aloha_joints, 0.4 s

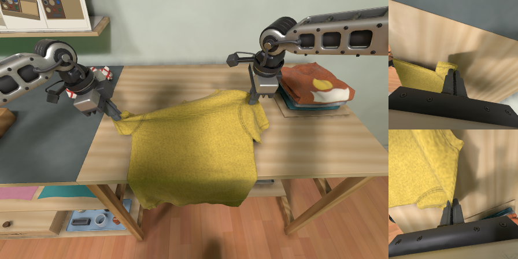R joints 101 29 -118 76 -83 62 -45, 576 -178 897, 21 1 -98, 98 1 21, 3. L joints 65 48 -67 84 -97 77 126, 528 230 878, 13 -28 -95, 99 8 12, 4. Torso joints 395. Base. Head 0 48. Camera 119 0 1267, 67 0 -74, 0 -100 0
[1.143, 0.832, -1.166, 1.474, -1.690, 1.349, 2.191, 0.03, 1.764, 0.498, -2.065, 1.325, -1.451, 1.075, -0.777, 0.02, 0.395, 0.000, 0.000, 0.000, -0.001, 0.837]

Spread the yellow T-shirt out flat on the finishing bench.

[1.144, 0.826, -1.167, 1.461, -1.690, 1.351, 2.185, 0.03, 1.759, 0.493, -2.064, 1.312, -1.447, 1.076, -0.786, 0.03, 0.395, 0.025, 0.000, 0.000, -0.002, 0.835]
